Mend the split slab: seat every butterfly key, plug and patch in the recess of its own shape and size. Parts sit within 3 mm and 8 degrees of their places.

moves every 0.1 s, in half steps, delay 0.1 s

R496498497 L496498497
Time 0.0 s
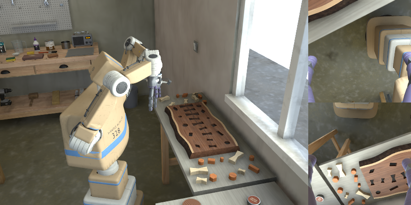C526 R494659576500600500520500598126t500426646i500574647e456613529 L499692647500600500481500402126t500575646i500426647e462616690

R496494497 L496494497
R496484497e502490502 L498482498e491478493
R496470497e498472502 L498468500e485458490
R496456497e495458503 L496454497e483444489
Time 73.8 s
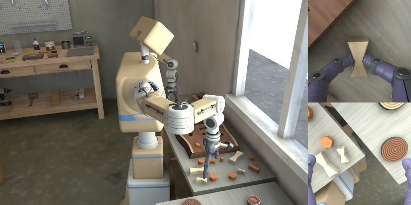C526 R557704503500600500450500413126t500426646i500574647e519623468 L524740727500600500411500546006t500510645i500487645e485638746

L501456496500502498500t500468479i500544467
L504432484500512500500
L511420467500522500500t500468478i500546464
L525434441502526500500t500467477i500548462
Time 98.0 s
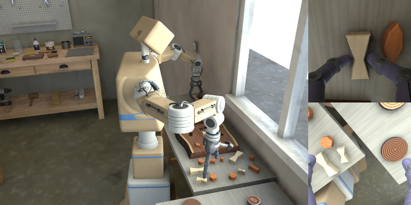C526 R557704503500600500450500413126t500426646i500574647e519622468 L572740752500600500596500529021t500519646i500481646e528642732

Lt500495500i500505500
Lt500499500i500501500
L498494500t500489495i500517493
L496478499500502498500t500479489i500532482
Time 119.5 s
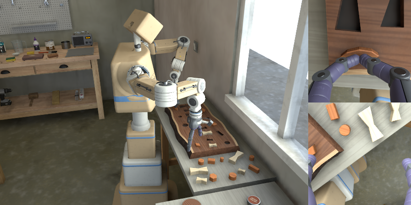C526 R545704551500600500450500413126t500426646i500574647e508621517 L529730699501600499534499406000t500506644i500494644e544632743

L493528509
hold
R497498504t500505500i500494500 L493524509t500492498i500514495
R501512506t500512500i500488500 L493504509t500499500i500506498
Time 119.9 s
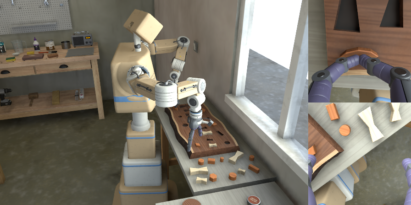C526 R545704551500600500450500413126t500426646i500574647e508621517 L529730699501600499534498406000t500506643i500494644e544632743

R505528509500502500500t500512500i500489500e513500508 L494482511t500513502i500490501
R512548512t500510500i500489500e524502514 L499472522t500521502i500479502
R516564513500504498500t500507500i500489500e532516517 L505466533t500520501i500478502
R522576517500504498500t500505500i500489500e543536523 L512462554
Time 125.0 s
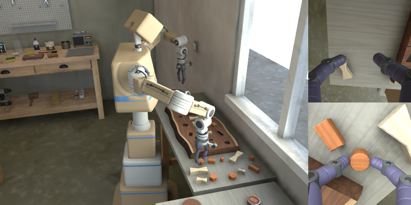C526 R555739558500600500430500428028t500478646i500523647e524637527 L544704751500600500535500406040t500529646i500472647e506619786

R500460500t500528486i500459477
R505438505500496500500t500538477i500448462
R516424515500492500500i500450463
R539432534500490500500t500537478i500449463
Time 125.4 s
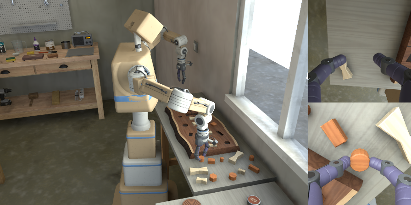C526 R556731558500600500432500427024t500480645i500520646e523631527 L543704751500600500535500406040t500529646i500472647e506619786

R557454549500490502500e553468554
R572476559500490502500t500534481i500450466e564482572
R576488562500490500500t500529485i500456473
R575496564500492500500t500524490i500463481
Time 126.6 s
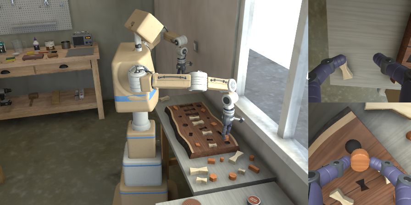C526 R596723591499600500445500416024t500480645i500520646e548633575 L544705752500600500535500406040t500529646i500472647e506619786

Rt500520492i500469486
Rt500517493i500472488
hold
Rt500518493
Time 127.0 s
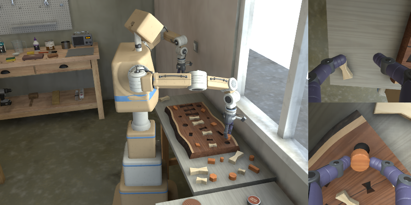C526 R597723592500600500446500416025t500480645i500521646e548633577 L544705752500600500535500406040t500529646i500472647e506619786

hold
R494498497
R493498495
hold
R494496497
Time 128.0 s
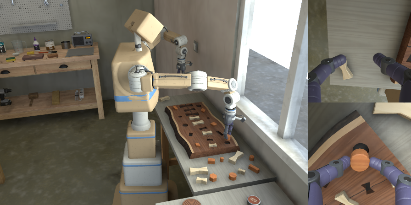C526 R597726591499600500446499416025t500479645i500521646e548635577 L543705752500600500535500406040t500529646i500472647e506619786

R497522495500500500500
R496518497
R497516495
R492522497
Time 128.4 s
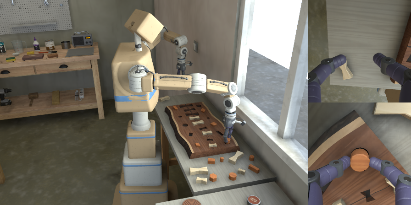C526 R597730591499600500446499416025t500479645i500521646e548638579 L544705752500600500535500406040t500529646i500472647e506619786

R491526495
R493524495t500522491i500467484
R492516497t500526488i500463480
Rt500530485i500459476
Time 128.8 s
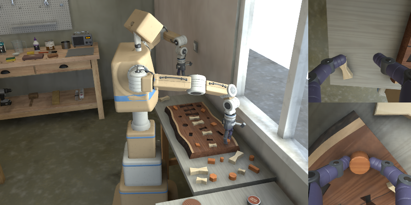C526 R597732591500600500446500416024t500480645i500520645e548640580 L543705752500600500535500406040t500529646i500472647e507619786

R490512497t500533482i500455471
Rt500527487i500462479
R492506499t500509497i500486496
R494500499t500498500i500501500
R494498499t500497500i500503500
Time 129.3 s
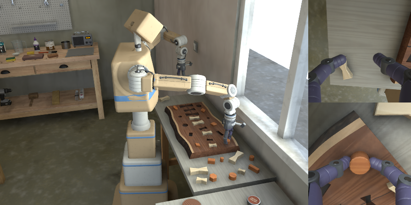C526 R597732591499600500446499416026t500479645i500521646e548640580 L544705752500600500535500406040t500529646i500472647e507619786

R494492499t500497500
R492472497i500501500
R490454497500500498500
R492462497
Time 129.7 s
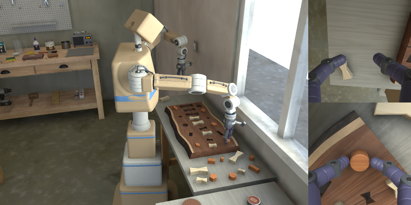C526 R597728591500600499446499416031t500476645i500523645e548636577 L544705752500600500535500406040t500529646i500472647e506619786

Rt500499501i500501501
Rt500498501i500502501
hold
hold
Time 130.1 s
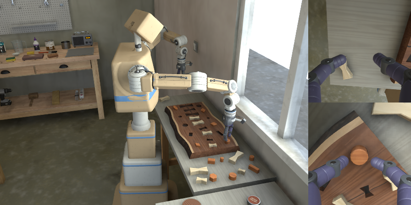C526 R597726591500600500446500416033t500475646i500525646e548634576 L544705752500600500535500406040t500529646i500472647e506619786

Rt500499500i500501500
Rt500504500i500496500
hold
Rt500504500i500496500
Rt500504500i500496500
Rt500504500i500496500
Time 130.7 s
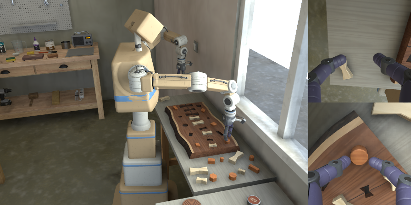C526 R597726591500600500446500416025t500479646i500521646e548635576 L544705752500600500535500406040t500529646i500472647e506619786

Rt500504500i500496500
Rt500504500i500496500
Rt500504500i500496500
Rt500504500i500496500
Rt500504500i500496500
Rt500504500i500496500
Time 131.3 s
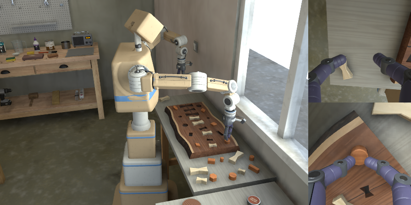C526 R597726591500600500446500416009t500487646i500513646e548635576 L544705752500600500535500406040t500529646i500472647e506619786

Rt500504500i500495500
Rt500504500i500495500
Rt500504500i500495500
Rt500504500i500495500
Rt500502500i500498500
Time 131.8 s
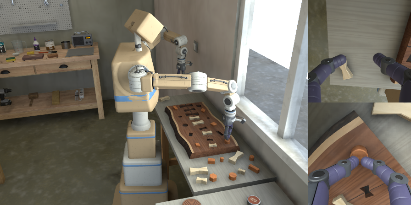C526 R597726591500600500446500416000t500493646i500508647e548635576 L544705752500600500535500406040t500529646i500472647e506619786

R494508497t500503499i500494498
R493526495t500508497i500488495
R493534495t500511495i500483492
R491536495t500509496i500487494
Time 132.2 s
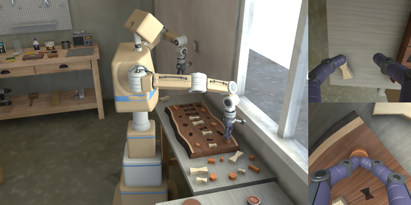C526 R597728591501600500446500416000t500494645i500505645e548636577 L543705752500600500535500406040t500529646i500472647e506619786

R491534493t500510495i500485493
hold
hold
Rt500510496i500486494
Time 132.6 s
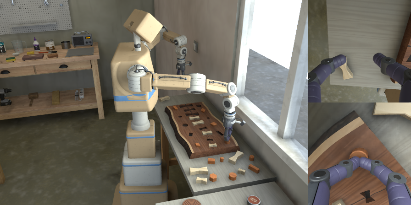C526 R597729591501600500446501416000t500494644i500505645e548637577 L543705752500600500535500406040t500529646i500472647e507619785

hold
R493518495
R494500497
R492490499
R490486499
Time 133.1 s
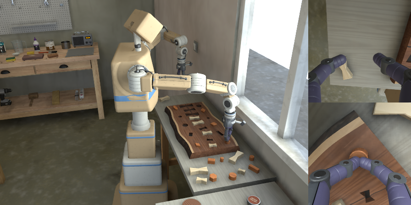C526 R597729591500600500446500416000t500494645i500505645e548637577 L544705751500600500535500406040t500529646i500472647e507619785

R488484498
Ri500485493
hold
R494498497
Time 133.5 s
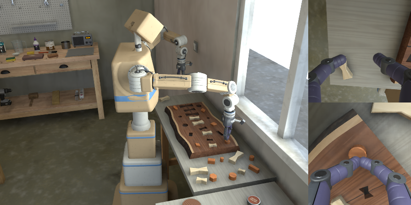C526 R596727591500600500446500416000t500494645i500506646e548635575 L543704752500600500535500406040t500529646i500472647e506619786

hold
hold
R496498497t500505498i500492497
Rt500501499i500497499
hold
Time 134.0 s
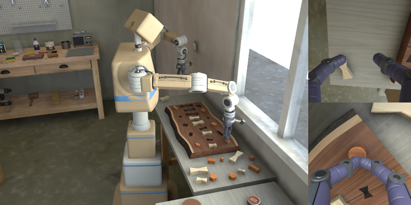C526 R596727590500600500446500416000t500494645i500506646e548635575 L544705752500600500535500406040t500529646i500472647e506619786

hold
hold
R496496497502504500500
R496496497502538500500
R494498497500576500500
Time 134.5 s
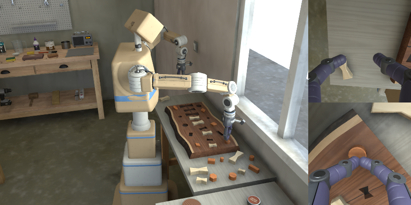C526 R596727590500600500443500418000t500493645i500506646e548635575 L544705752500600500535500406040t500529646i500472647e506619786

R494498497500600500500
R494498497500604500500
R494498497500604500500t500502499
R494498497500604500500i500497498e501510510
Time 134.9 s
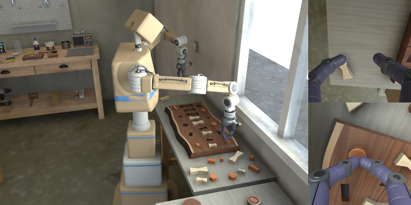C526 R596727590500600500404500472000t500493645i500506646e547639575 L544705752500600500535500406040t500529646i500472647e506619786

R494498497500606500500
R494496497500604500500i500497499e503502508
R494498497500606500500
R494498497500602500500i500497499e501502508
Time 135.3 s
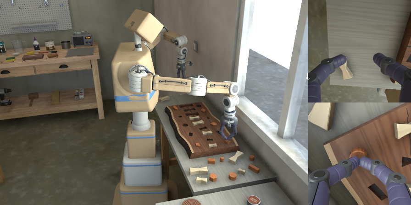C526 R596727590500600500410500544000t500493645i500506646e547639575 L544705752500600500535500406040t500529646i500472647e506619786

R492512497500568500500
R489524494500528500500
R489526494
R489528494t500505498i500492497
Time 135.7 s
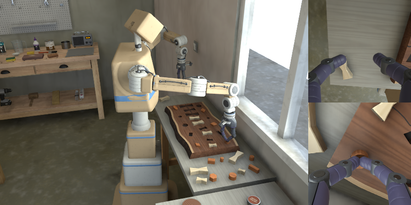C526 R596729590501600500435501576000t500493645i500506646e547641575 L543704752500600500535500406040t500529646i500472647e506619786

R490528497t500510496i500486494
hold
Rt500510497i500486494
hold
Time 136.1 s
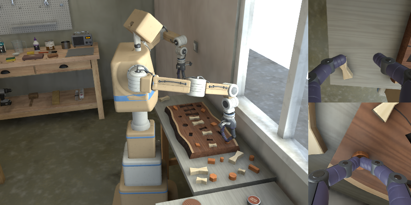C526 R596730590501600500435501576000t500494644i500505644e547641576 L543705752500600500535500406040t500529646i500472647e507619785

R488522498
R488504498t500502500i500494498
R488484496t500486502i500512501
R482476483502494502500t500474502i500525502
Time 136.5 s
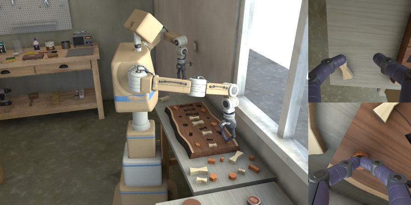C526 R596729589500600500435500576000t500491645i500507645e547640574 L544705752500600500535500406040t500529646i500472647e507619785

R477474464502488500500t500475501i500526501e494470447
R463482438500482500500i500519501
R455486419500478500500
R451490406500476500500t500498500
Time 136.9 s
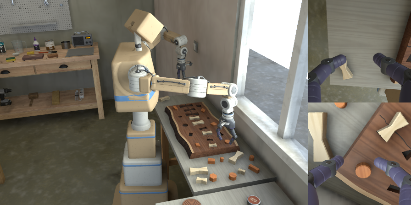C526 R590725578501600500427501568048t500467646i500532647e544635558 L543705752500600500535500406040t500529646i500472647e506619786

R450496402502476502500
R450498398500476502500
R448498397500474500500
R448498397500474500500
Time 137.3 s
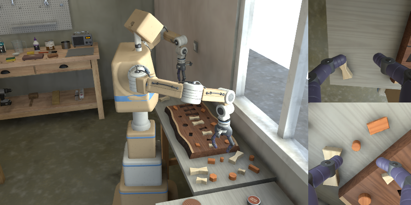C526 R580725558500600500416500554050t500466646i500533647e534633539 L544705752500600500535500406040t500529646i500472647e506619786

R448498397500476500500
R450500398500476500500
R452502402500474500500
R458516415500474502500
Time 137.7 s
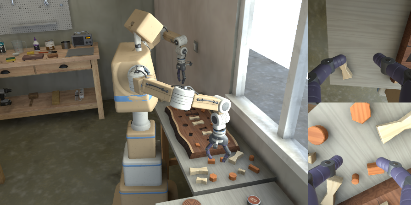C526 R570726537500600501408500538050t500466646i500533647e523632526 L543704751500600500535500406040t500529646i500472647e506619786

R466530432498476500500
R476536458498482500500
R485532476500486500500
R494520489500492500500
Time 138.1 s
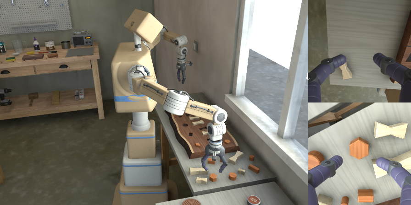C526 R565732527500600500403500525050t500466646i500533647e518635523 L544704751500600500535500406040t500529646i500472647e506619786

hold
R498498502
hold
hold
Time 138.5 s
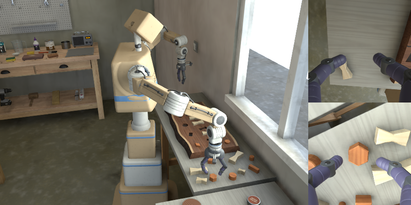C526 R565734526500600500403500524050t500466646i500533647e518636523 L544704751500600500535500406040t500529646i500472647e506619786

hold
R500496502
R501496504
hold
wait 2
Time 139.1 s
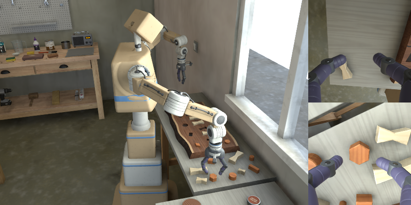C526 R565734527500600500403500524050t500466646i500533647e519635523 L544704751500600500535500406040t500529646i500472647e506619786

R496514497500498500500t500505500i500495500
R496530497500496500500
R498530498t500505500i500495500
R500520500t500505500i500495500
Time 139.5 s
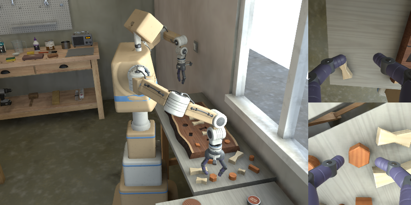C526 R565738526500600500402500522042t500470646i500529647e520638524 L543704751500600500535500406040t500529646i500472647e506619786

R498508500t500505500i500495500
Rt500505500i500495500
Rt500505500i500495500
Rt500501500i500499500
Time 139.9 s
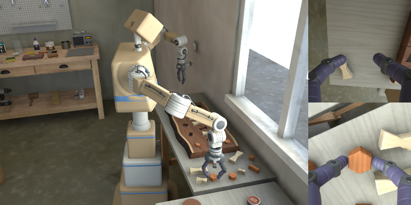C526 R565740526500600500402500522032t500476646i500525647e520639524 L543704751500600500535500406040t500529646i500472647e506619786

Rt500515494i500477491
R498496502t500529486i500458477
R496478501t500539477i500447463
R495456503500502500500t500537478i500448464
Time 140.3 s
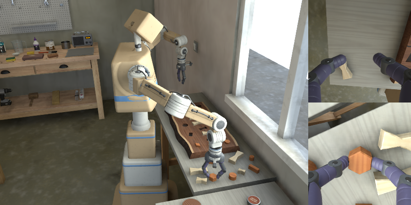C526 R565739526500600500402500522028t500479645i500523646e520638524 L544704751500600500535500406040t500529646i500472647e506619786

R494432513500506500500t500537479
R491420533500508500500
R485434562500510500500
R481460588500512502500e511480508
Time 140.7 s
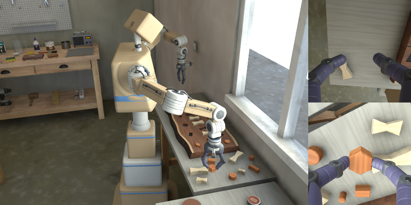C526 R564725533501600500404501527027t500479645i500523646e516632521 L543704751500600500535500406040t500529646i500472647e506619786

R477482604500512502500e523488520
R475492612500510502500
R475496612502510500500
R475498612502510500500
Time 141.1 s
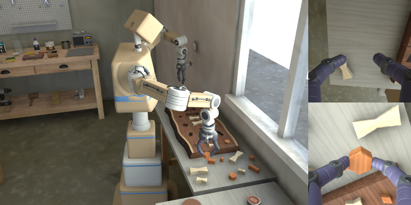C526 R560723555500600499406501534027t500479645i500523646e521631525 L544704751500600500535500406040t500529646i500472647e506619786

R473498611502510500500
R474498609502510500500e554494557 Le505500497
R475498612502510500500e557486565
R476496610500512502500e560490576
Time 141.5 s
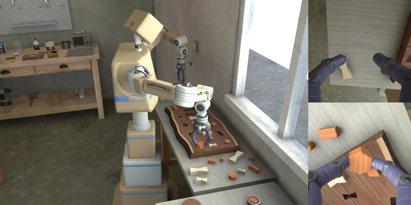C526 R555723577501600500409501541027t500479645i500523646e532630536 L544704751500600500535500406040t500529646i500472647e506619786

R474496609500512502500e555502577
R473498611502510500500e550498586
R474500607502510500500e545490594
R477496604502510500500e538490597
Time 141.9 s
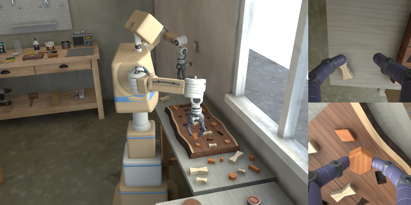C526 R550723600500600499412500547027t500479645i500523646e542629554 L544705752500600500535500406040t500529646i500472647e506620786

R476496606502510500500 Le504496499
R476500606502510500500
R474500607500510500500e516506608
R476494606500510500500e508488610
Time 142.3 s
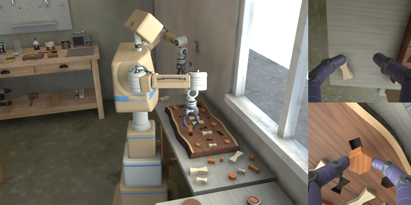C526 R546723622500600500416500554027t500479645i500523646e548630575 L544705752500600500535500406040t500529646i500472647e506619786

R478500594500510500500e502490597
R480502580502508500500e494498582
R485504558502506498500e493510558
R490502541502504498500e494510540
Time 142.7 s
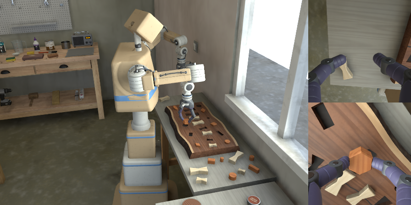C526 R542724640500600499419500558027t500479645i500523646e547629593 L543705752500600500535500406040t500529646i500472647e507619786

R493500519
Rt500536480i500447463
hold
hold
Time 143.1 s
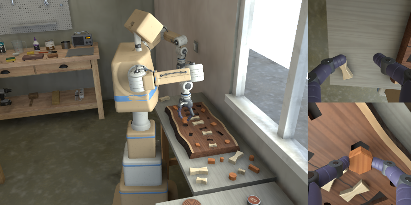C526 R542724642500600500419500559027t500479645i500523646e547630595 L544705752500600500535500406040t500529646i500472647e507619786

hold
hold
R497498495
hold
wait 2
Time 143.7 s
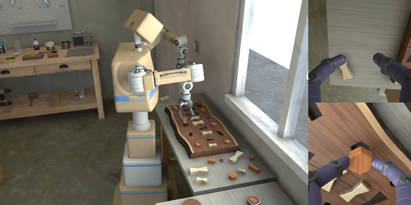C526 R541724642500600500419500559027t500479645i500523646e547630595 L544705752500600500535500406040t500529646i500472647e506619786

R498510498502500502500
R498524498504498503500
R499528496
R498522498
R498518498
